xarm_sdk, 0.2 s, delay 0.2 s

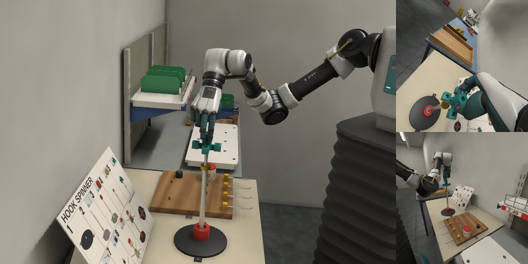R 494 -316 339, 3 -2 -100, 79 61 2, 18, tips 15 29 124, 24 61 125, 6 63 125, -10 43 56, -22 42 51. Base. Camera 1223 509 764, -60 -72 -35, -78 62 6
arm.set_servo_cartesian([494.1, -316.1, 338.5, 179.0, 1.9, 127.5])
arm.set_gripper_position(159)
arm.move_thumb(14.9, 29.3, 124.3)
arm.move_index(23.7, 61.0, 124.8)
arm.move_middle(5.7, 63.4, 124.6)
arm.move_ring(-10.1, 43.2, 55.8)
arm.move_little(-21.8, 41.7, 51.2)
base.move(0.0, 0.0, 0.0)

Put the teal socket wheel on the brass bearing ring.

arm.set_servo_cartesian([494.7, -314.3, 336.9, 180.4, 1.8, 129.6])
arm.set_gripper_position(28)
arm.move_thumb(15.9, 46.3, 119.3)
arm.move_index(22.7, 54.0, 122.8)
arm.move_middle(5.7, 54.5, 120.6)
arm.move_ring(-10.2, 43.5, 55.6)
arm.move_little(-21.2, 41.2, 51.9)
base.move(0.1, 0.0, 0.0)
